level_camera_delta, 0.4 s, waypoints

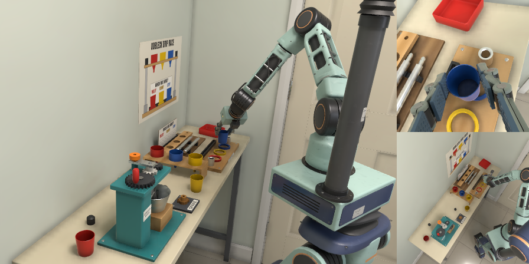R 152 528 1482, -16 71 68, 97 0 23, 46. Camera 621, 2 34 94, 100 -7 0

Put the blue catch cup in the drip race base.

R512504512500505500498
